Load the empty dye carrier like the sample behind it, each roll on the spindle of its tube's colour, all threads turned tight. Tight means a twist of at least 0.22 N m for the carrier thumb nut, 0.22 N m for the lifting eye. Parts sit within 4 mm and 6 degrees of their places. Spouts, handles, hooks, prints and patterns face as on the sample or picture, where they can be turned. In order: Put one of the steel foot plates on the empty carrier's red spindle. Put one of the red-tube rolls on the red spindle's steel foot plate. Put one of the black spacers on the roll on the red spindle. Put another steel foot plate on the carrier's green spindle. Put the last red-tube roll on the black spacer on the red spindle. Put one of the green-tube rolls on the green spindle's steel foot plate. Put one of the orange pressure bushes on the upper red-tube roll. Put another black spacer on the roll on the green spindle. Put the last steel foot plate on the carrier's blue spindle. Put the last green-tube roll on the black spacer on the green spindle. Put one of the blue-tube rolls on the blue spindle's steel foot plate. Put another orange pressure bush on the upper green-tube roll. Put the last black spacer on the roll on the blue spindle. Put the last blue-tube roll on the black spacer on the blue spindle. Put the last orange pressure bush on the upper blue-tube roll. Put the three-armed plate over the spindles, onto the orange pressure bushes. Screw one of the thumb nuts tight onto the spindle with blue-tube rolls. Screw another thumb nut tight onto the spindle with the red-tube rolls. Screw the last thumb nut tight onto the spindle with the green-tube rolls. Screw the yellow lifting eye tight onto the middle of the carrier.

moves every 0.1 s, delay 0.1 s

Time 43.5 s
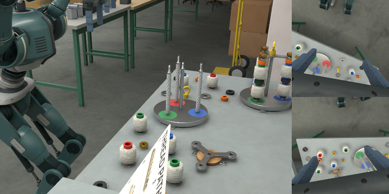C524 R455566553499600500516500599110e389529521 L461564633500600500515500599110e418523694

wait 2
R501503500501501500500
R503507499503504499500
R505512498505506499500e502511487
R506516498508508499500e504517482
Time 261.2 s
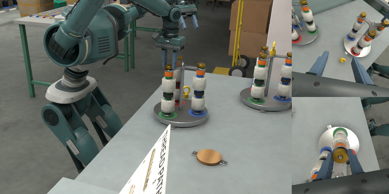C524 R525612573500600500415500553033e468524535 L557590659524567430406500467055e488582739

R500500499500497500510 L500500499500500500485
R500500499500486500500 L500500498501498500500
R500500500500472500500 L500500496503495501500
R500500501500459500500 L500499492505491503500
R500500500500451500500 L500499489506487504500
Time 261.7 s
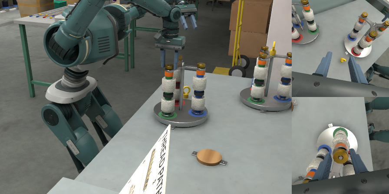C524 R525612573500600500403500526043e469527531 L557590658527570434407500462040e490582738

R500500500500449500500 L501499487507485504500
R500500500500448499500 L500498487508485504500
R500500500500448499500 L500498487508485505500
R500501500499448500500e506512489 L499500487507485505500
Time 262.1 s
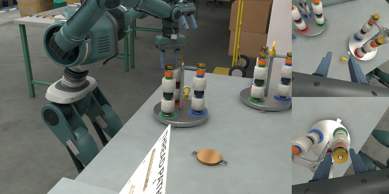C524 R525612573500600501413500451043e472534523 L557590653536578449418500443040e499580734

R500501500499448500500 L499503488506484505500
R500500500500448500500 L499508490506484506500
R500500500500447500500 L499515490506484507500
R501500500500447500500 L499521491506484507500
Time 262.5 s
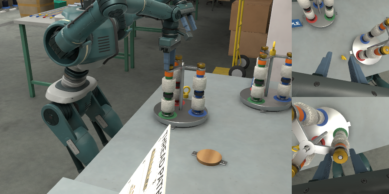C524 R525612573499600500474500404043e475540519 L556592648539585465434500425040e509577728

R500500500500448500500e503512493 L498528493505485507500
R500500500500449500500 L498532494504485508500e513500489
R500500500500448500500 L498534494504485508500e513498488
R500500500500448500500 L498534493504485508500e515502486
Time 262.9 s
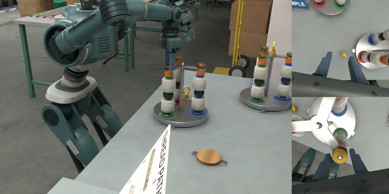C524 R525612573499600500549500413043e477545516 L556604645535592481453499412040e516577723

R500500500500448500500 L497536493503484508500e515506485
R500500500500448500500 L498534494503484508500e514506486
R500500500500448500500 L497534494502485508500
R500501500500448500500 L497534493502485509500
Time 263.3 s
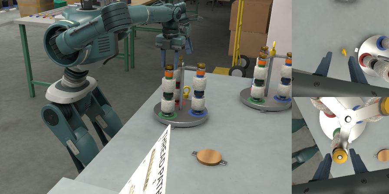C524 R525612573500600500597500474043e478551514 L554620642526596493475500403040e522580716

R500501500500448500500 L497534492501485509500
R500500500500448500500e502508497 L497534492501485509500
R500500500500448500500 L497534492500485509500
R500500500500447500500 L497533492500484508500
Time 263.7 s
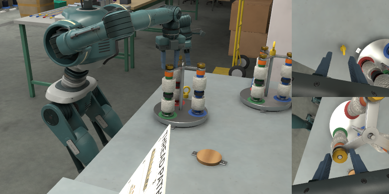C524 R525612573500600500586500550043e480556513 L553635638514599500498500400040e527585710

R500500500500448500500 L497531492499485508500
R500500500500449500500e502507499 L497528493499487507500
R500500500500456500500 L498521495499491505500
R500499500500467500460 L499513497499495503500
